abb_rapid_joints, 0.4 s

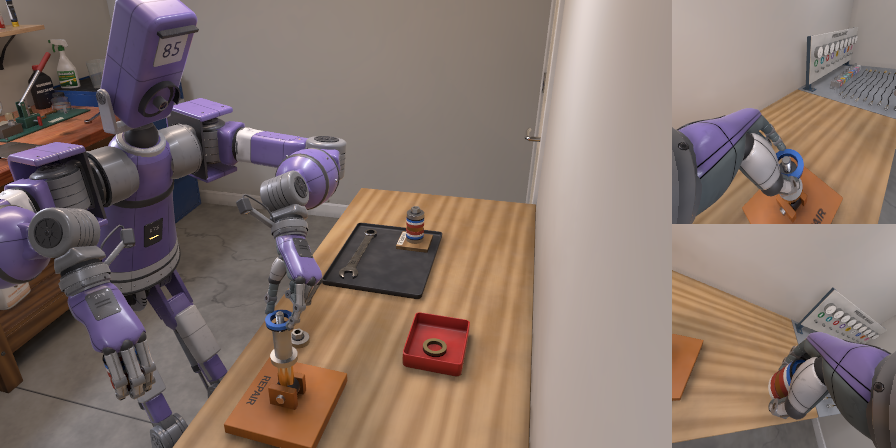R joints 121 74 -82 109 -111 77 -135, 526 -352 246, 1 -3 -100, 99 -16 1, 41, tips 15 18 124, 22 73 125, 4 75 125, -12 68 122. L joints 110 22 -81 94 62 -59 75, 567 -96 213, -7 -45 -89, -98 17 -1, 29, tips 15 -16 124, 15 -74 125, 7 -45 63, -10 -43 56. Torso joints 444. Base. Camera 1135 -622 775, -57 69 -45, 78 62 -4
T_ROB_R: MoveAbsJ [120.7,73.7,-82.1,108.7,-111.4,76.6,-135.4], vmax, fine, tool0;
T_ROB_R: g_MoveTo 40.8;
T_ROB_R: Set_thumb [15.2,18.0,124.3];
T_ROB_R: Set_index [21.5,72.9,125.1];
T_ROB_R: Set_middle [3.7,74.7,125.5];
T_ROB_R: Set_ring [-12.4,68.0,122.0];
T_ROB_L: MoveAbsJ [110.3,22.2,-80.6,93.7,62.3,-59.3,75.3], vmax, fine, tool0;
T_ROB_L: g_MoveTo 28.7;
T_ROB_L: Set_thumb [15.2,-15.8,124.3];
T_ROB_L: Set_index [14.9,-74.1,125.4];
T_ROB_L: Set_middle [6.6,-44.9,62.7];
T_ROB_L: Set_ring [-10.3,-42.7,55.9];
Set_torso [443.9];
Set_base [0.0,0.0,0.0];

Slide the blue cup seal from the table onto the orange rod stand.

T_ROB_R: MoveAbsJ [120.8,73.7,-82.1,108.7,-111.4,76.7,-135.4], vmax, fine, tool0;
T_ROB_R: g_MoveTo 26.1;
T_ROB_R: Set_thumb [16.2,38.0,120.3];
T_ROB_R: Set_index [20.3,61.7,123.3];
T_ROB_R: Set_middle [4.6,67.0,123.5];
T_ROB_R: Set_ring [-12.4,68.5,122.0];
T_ROB_L: MoveAbsJ [109.7,22.4,-80.8,93.9,61.7,-58.9,75.4], vmax, fine, tool0;
T_ROB_L: g_MoveTo 13.4;
T_ROB_L: Set_thumb [15.5,-27.8,123.1];
T_ROB_L: Set_index [16.3,-62.3,123.2];
T_ROB_L: Set_middle [6.6,-45.0,62.6];
T_ROB_L: Set_ring [-10.3,-42.7,55.8];
Set_base [0.1,0.0,0.0];
